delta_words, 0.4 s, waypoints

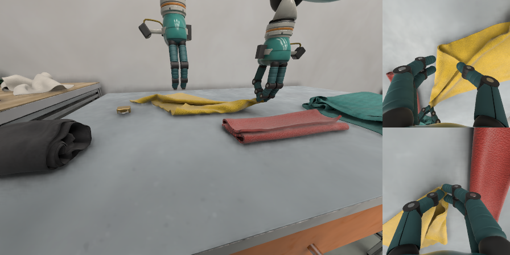R 216 85 389, -1 100 0, 14 0 -99, 0, tips 0 -12 144, 12 1 146, -12 2 145. L -40 42 389, 1 100 -1, -25 1 97, 40, tips 0 29 145, 12 -28 147, -12 -28 147. Base. Head -17 26. Camera 294, 0 44 90, 100 0 0

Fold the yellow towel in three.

R left 32 away 4 ccw 1t500525486i500480488m500483490 L left 33 ccw 1 close 1t500500500i500500500m500500500 B491478491
